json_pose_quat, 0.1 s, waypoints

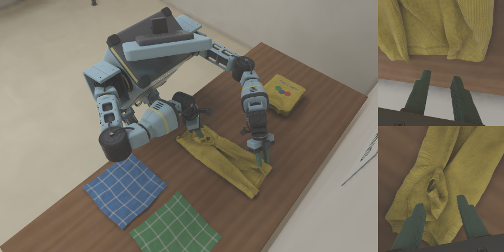R 453 -61 911, 29 28 -92, 68 -73 -1, 44. L 742 25 865, 52 -22 -83, 29 95 -7, 29. Base. Camera 879 -669 1903, -39 47 -79, 74 67 4
{"right": {"position": [0.453, -0.061, 0.911], "rotation": [0.078, -0.911, -0.357, -0.189], "gripper": 0.044}, "left": {"position": [0.742, 0.025, 0.865], "rotation": [0.283, 0.132, 0.947, -0.077], "gripper": 0.029}, "base": [0.000, 0.000, 0.000]}

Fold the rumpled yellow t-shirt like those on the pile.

{"right": {"position": [0.463, -0.072, 0.936], "rotation": [0.063, -0.936, -0.309, -0.158], "gripper": 0.059}, "left": {"position": [0.732, 0.043, 0.880], "rotation": [0.254, -0.001, 0.960, -0.119], "gripper": 0.036}}
